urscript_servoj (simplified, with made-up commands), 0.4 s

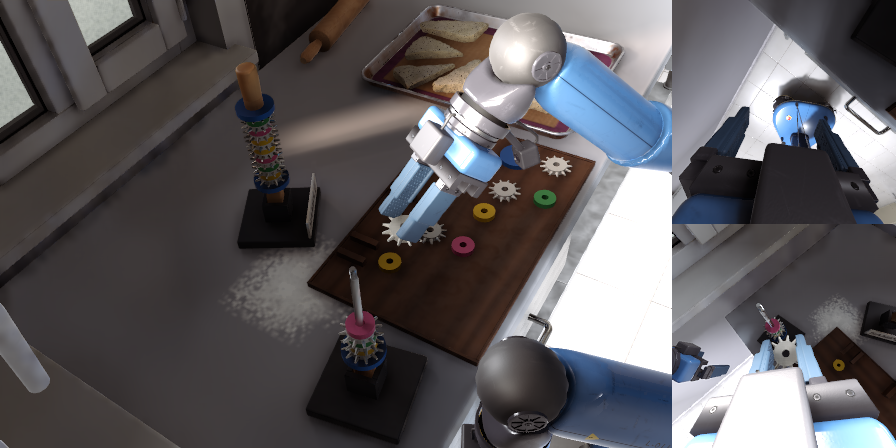R joints -23 24 111 6 -93 -7, 605 32 267, 56 36 -74, 53 -85 0, 34. L joints 6 11 104 0 -115 -6, 488 257 82, 0 0 -100, 0 -100 0, 94. Torso joints 789. Base. Camera 550 561 818, 17 -67 -72, -98 -14 -10
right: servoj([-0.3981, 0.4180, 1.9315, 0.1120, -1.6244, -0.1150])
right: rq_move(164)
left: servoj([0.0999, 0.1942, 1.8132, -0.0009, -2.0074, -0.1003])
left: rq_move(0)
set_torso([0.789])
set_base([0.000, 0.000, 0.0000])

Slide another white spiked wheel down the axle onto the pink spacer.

right: servoj([-0.4766, 0.5975, 1.6841, 0.0600, -1.5490, -0.0639])
right: rq_move(254)
left: servoj([0.0995, 0.1938, 1.8146, -0.0004, -2.0083, -0.0997])
set_base([0.000, 0.000, -0.0002])
